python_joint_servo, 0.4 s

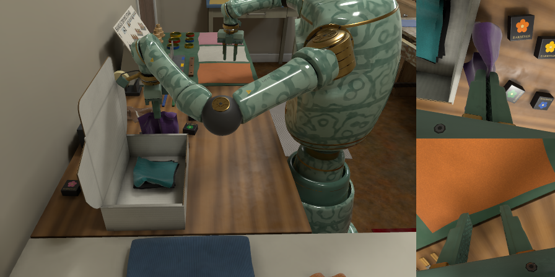R joints 94 77 -91 119 116 -102 -15, 418 -368 113, 0 -1 -100, -100 1 0, 35. L joints 76 41 -55 90 121 -127 104, 554 239 147, 2 -13 -99, 29 -95 14, 3. Torso joints 267. Base. Camera 224 1051 648, 17 -81 -57, -98 -20 0
right.servo_j([1.639, 1.336, -1.587, 2.074, 2.028, -1.777, -0.261])
right.gripper.move(0.035)
left.servo_j([1.329, 0.713, -0.963, 1.578, 2.111, -2.211, 1.817])
left.gripper.move(0.003)
torso.move(0.267)
base.move(0.000, 0.000, 0.000)

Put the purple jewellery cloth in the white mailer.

left.servo_j([1.145, 0.831, -0.795, 1.597, 2.060, -2.020, 1.609])
left.gripper.move(0.000)
